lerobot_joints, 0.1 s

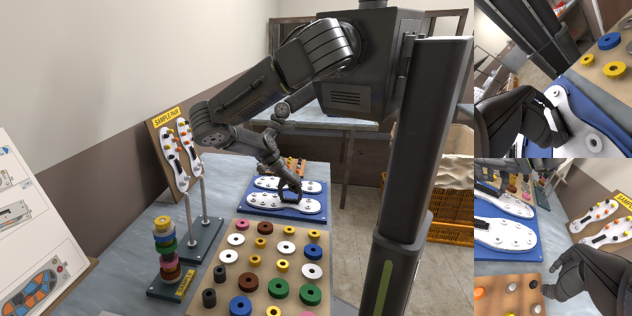R joints 61 48 -100 89 101 -29 -51, 463 -160 84, 0 0 -100, 27 96 0, 13, tips 13 21 105, 13 58 106, 5 36 62, -8 34 56, -18 33 50. L joints 57 22 -114 98 93 -54 -87, 233 23 43, 0 0 -100, 92 39 0, 28, tips 13 -12 105, 13 -68 106, 5 -38 53, -9 -36 47, -18 -35 42. Torso joints 875. Base. Camera -195 779 572, 61 -69 -40, -76 -65 -3
{"right_j1.pos": 61.0, "right_j2.pos": 48.4, "right_j3.pos": -100.0, "right_j4.pos": 89.1, "right_j5.pos": 101.5, "right_j6.pos": -29.1, "right_j7.pos": -51.0, "right_grip.pos": 16, "right_thumb_x.pos": 12.8, "right_thumb_y.pos": 21.2, "right_thumb_z.pos": 104.7, "right_index_x.pos": 13.1, "right_index_y.pos": 57.7, "right_index_z.pos": 105.7, "right_middle_x.pos": 5.3, "right_middle_y.pos": 36.4, "right_middle_z.pos": 62.3, "right_ring_x.pos": -8.1, "right_ring_y.pos": 33.7, "right_ring_z.pos": 55.6, "right_little_x.pos": -18.0, "right_little_y.pos": 32.7, "right_little_z.pos": 50.5, "left_j1.pos": 57.5, "left_j2.pos": 22.4, "left_j3.pos": -113.5, "left_j4.pos": 98.3, "left_j5.pos": 92.5, "left_j6.pos": -54.0, "left_j7.pos": -87.1, "left_grip.pos": 35, "left_thumb_x.pos": 13.2, "left_thumb_y.pos": -12.1, "left_thumb_z.pos": 104.6, "left_index_x.pos": 13.0, "left_index_y.pos": -68.1, "left_index_z.pos": 105.5, "left_middle_x.pos": 5.5, "left_middle_y.pos": -38.1, "left_middle_z.pos": 52.8, "left_ring_x.pos": -8.9, "left_ring_y.pos": -36.1, "left_ring_z.pos": 46.7, "left_little_x.pos": -18.5, "left_little_y.pos": -35.4, "left_little_z.pos": 42.4, "t1.pos": 874.9, "forward.pos": 0.0, "left.pos": 0.0, "turn_left.pos": 0.0}

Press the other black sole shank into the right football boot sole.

{"right_j1.pos": 60.9, "right_j2.pos": 48.4, "right_j3.pos": -99.9, "right_j4.pos": 88.9, "right_j5.pos": 101.6, "right_j6.pos": -29.2, "right_j7.pos": -51.1, "right_grip.pos": 16, "right_thumb_x.pos": 12.9, "right_thumb_y.pos": 21.2, "right_thumb_z.pos": 104.8, "right_index_x.pos": 13.0, "right_index_y.pos": 58.0, "right_index_z.pos": 105.8, "right_middle_x.pos": 5.2, "right_middle_y.pos": 36.4, "right_middle_z.pos": 61.7, "right_ring_x.pos": -8.1, "right_ring_y.pos": 33.8, "right_ring_z.pos": 54.8, "right_little_x.pos": -17.9, "right_little_y.pos": 32.7, "right_little_z.pos": 50.6, "left_j1.pos": 56.6, "left_j2.pos": 21.9, "left_j3.pos": -113.6, "left_j4.pos": 96.5, "left_j5.pos": 92.6, "left_j6.pos": -53.8, "left_j7.pos": -88.4, "left_grip.pos": 17, "left_thumb_x.pos": 14.0, "left_thumb_y.pos": -27.9, "left_thumb_z.pos": 101.8, "left_index_x.pos": 14.1, "left_index_y.pos": -52.9, "left_index_z.pos": 103.5, "left_middle_x.pos": 5.5, "left_middle_y.pos": -37.6, "left_middle_z.pos": 53.5, "left_ring_x.pos": -9.1, "left_ring_y.pos": -36.3, "left_ring_z.pos": 46.4, "left_little_x.pos": -18.1, "left_little_y.pos": -35.4, "left_little_z.pos": 42.4, "t1.pos": 874.7, "forward.pos": 0.0, "left.pos": 0.0, "turn_left.pos": 0.0}
